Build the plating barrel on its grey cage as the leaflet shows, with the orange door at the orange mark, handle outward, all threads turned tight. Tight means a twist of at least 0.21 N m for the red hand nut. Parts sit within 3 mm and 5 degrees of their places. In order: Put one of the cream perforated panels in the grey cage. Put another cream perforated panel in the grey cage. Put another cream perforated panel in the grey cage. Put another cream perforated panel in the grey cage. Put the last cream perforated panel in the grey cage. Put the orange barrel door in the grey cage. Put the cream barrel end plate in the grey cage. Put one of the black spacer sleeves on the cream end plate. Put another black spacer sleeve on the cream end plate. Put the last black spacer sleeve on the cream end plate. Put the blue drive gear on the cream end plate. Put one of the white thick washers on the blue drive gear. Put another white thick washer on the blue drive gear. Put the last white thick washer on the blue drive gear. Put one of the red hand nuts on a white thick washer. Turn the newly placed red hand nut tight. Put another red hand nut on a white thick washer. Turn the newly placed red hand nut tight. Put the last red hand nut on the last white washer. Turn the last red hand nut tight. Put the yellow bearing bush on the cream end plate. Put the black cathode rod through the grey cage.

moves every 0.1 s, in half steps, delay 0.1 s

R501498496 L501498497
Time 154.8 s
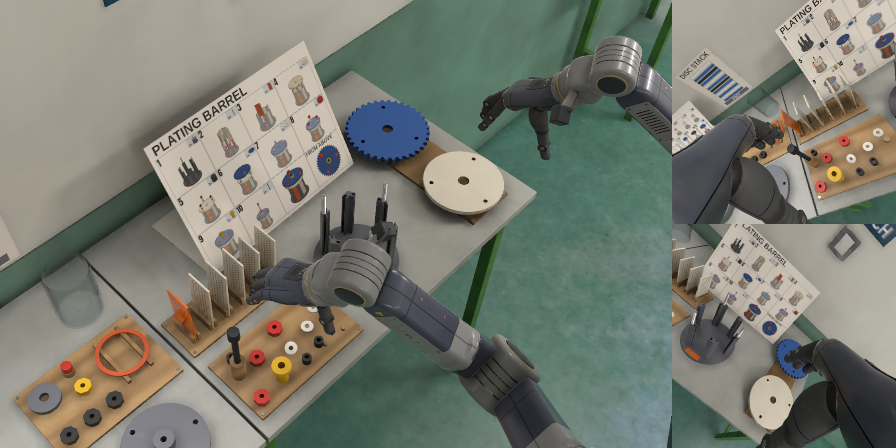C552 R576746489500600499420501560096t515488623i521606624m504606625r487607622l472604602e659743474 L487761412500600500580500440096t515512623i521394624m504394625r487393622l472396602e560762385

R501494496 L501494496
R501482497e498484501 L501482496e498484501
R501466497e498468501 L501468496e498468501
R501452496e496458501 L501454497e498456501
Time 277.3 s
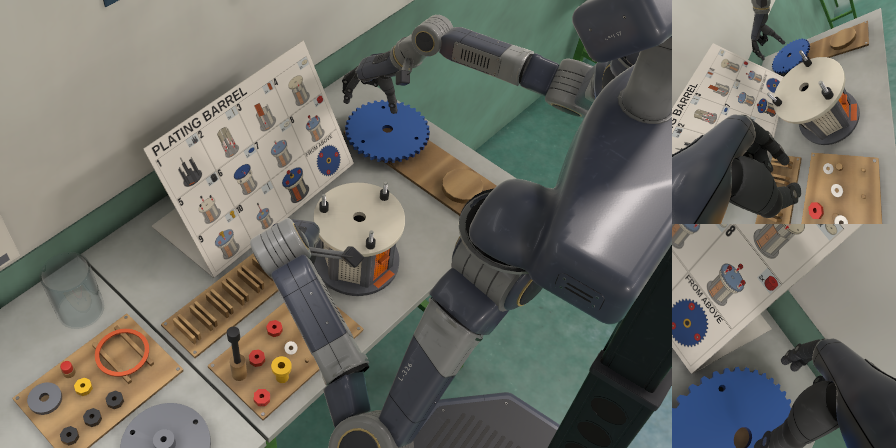C552 R520811578501600499407501536092t515494625i524600625m506600625r490540566l478539560e612756532 L488782445500600500487500401013t515473625i515434626m506457574r490460566l478461559e513753353

R500514500
R502502499
hold
R502498499
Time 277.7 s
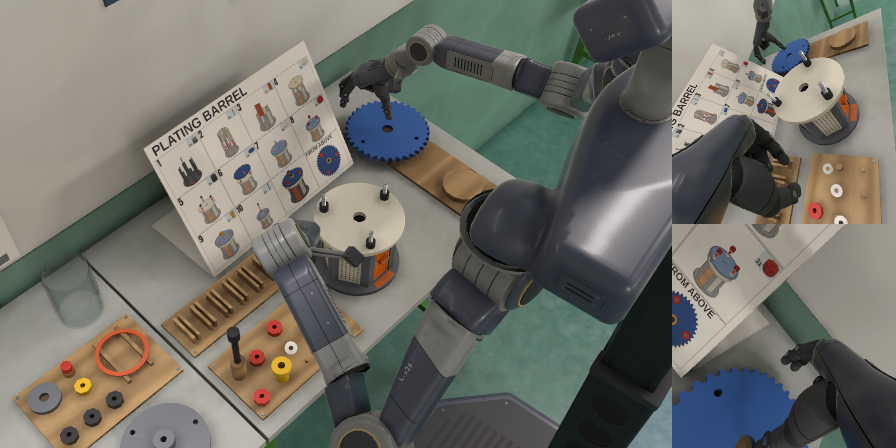C552 R519815579500600500409500540092t515494625i524600625m506600625r490540566l478539560e611757531 L488782445500600500487500401013t515473625i515434626m506457574r490460566l478461559e513753353

hold
Li500499500
Lt500504501i500494501
Lt500516502i499481502
Lt500528501i499471500
Lt500532498i500471498
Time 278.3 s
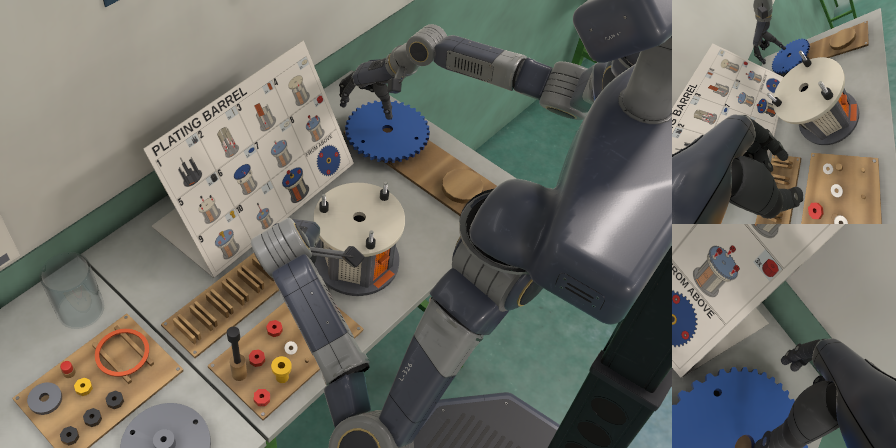C552 R519815579500600501409500540092t515494625i524600625m506600625r490540566l478539560e611757531 L488782445500600500487500401028t515482626i514421627m506457574r490460566l478461559e513753353

Lt500525496i501479496
Li501489497
hold
hold
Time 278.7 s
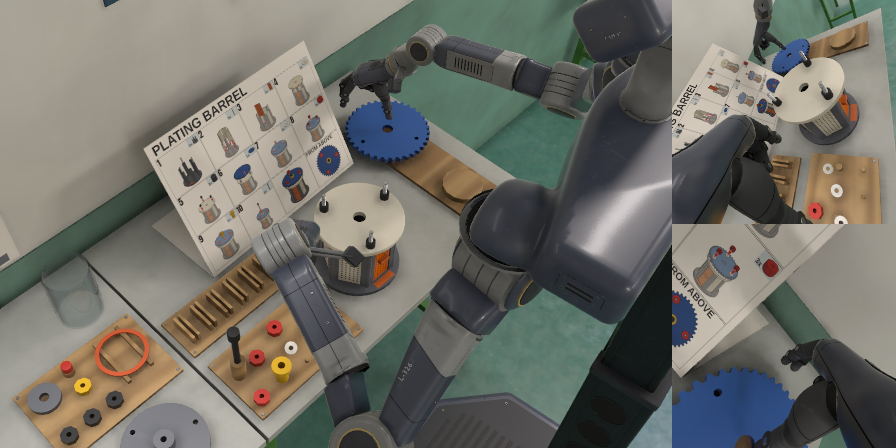C552 R519815579500600500409500540092t515494625i524600625m506600625r490540566l478539560e611757531 L488782445500600500487500401068t515510623i515398625m506457574r490460566l478461559e513753353

hold
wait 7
R502512499e497498503 L501508497t500496501i500501500
R502526499e494500502 L502516499t500485502i500509501
R501534497498502501500e491502497 L502512499t500483499i500510500
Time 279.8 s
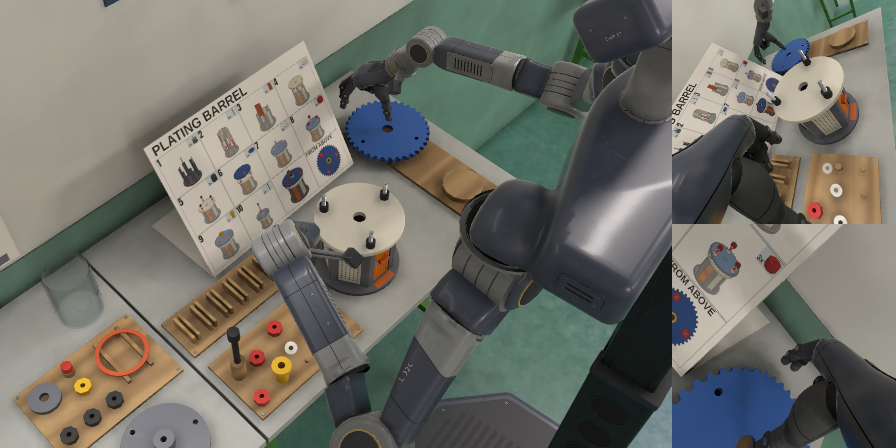C552 R519817579500600500409500540092t515494625i524600625m506600625r490540566l478539560e611757531 L488784445500600500487500401067t515510623i515401626m506457574r490460566l478461559e513753353

R501534497t500503500i500496500m500496500 L502504499t500486496i500506499
R502530499t500511500i500488500m500488500 Lt500489489
R504522499t500511500i500488500 Lt501489485i500506489
R504512499t500509500i500496500m500495500 Lt501490487i500510483
